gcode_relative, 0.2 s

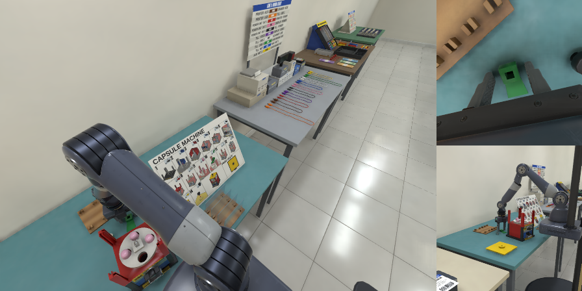R 526 100 778, -1 0 -100, -35 -94 0, 52. Base. Camera -4 92 1560, 47 -54 -70, -75 -66 0

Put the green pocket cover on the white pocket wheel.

G91 G1 X0.0 Y0.0 Z0.0 A0.0 B0.0 C0.0 S23.1
